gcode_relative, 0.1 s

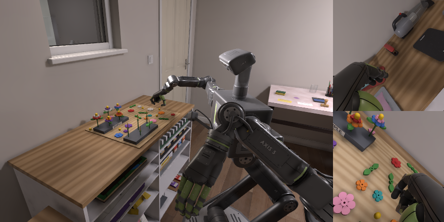R 372 -493 109, 0 -1 -100, 86 -51 1, 30, tips 16 16 107, 16 78 108, 6 43 74, -10 40 66, -22 39 60. L 334 454 237, 0 0 -100, -77 -64 0, 96, tips 15 12 123, 21 -106 124, 4 -106 125, -13 -107 122, -28 -104 102. Base. Camera 449 826 637, -10 -91 -40, -99 10 1

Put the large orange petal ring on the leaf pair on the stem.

T1 G91 G1 X-6.3 Y-17.9 Z-12.0 A0.0 B0.0 C1.9 S29.9
